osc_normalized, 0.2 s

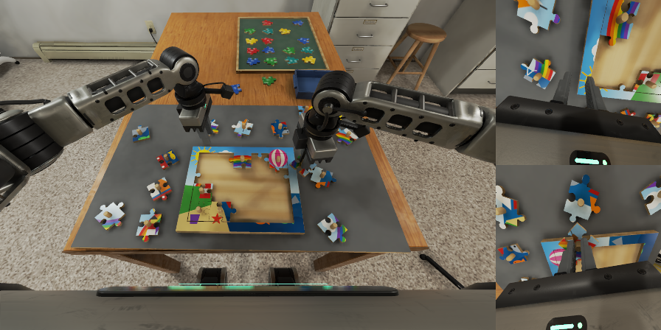R 402 -149 79, 0 0 -100, -99 -12 0, 10. L 498 116 71, -2 -11 -99, -99 10 0, 26. Base. Head 0 57. Camera 110 0 514, 54 0 -84, 0 -100 0

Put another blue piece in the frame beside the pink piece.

[-0.035, 0.146, -0.001, 0.010, 0.013, 0.503, 0.99, 0.201, 0.038, 0.000, 0.071, -0.004, -0.001, 0.52, 0.000, 0.000, 0.000, 0.000, 0.000]
